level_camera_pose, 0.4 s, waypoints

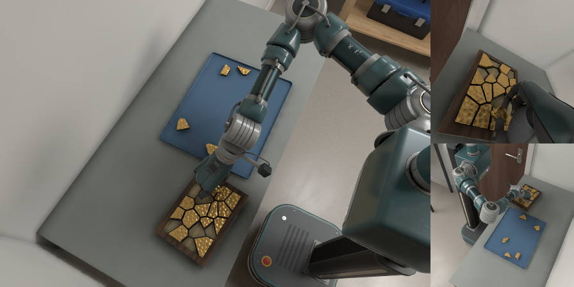R 0 846 252, 1 100 1, -75 1 -66, 11, tips 18 29 107, 18 64 108, 6 45 63, -10 43 56, -22 42 51. Base. Camera 1759, 0 91 42, 100 0 0
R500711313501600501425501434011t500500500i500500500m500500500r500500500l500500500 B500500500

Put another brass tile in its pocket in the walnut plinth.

R497712289500600500406500467000t500508496i501491496l501499501
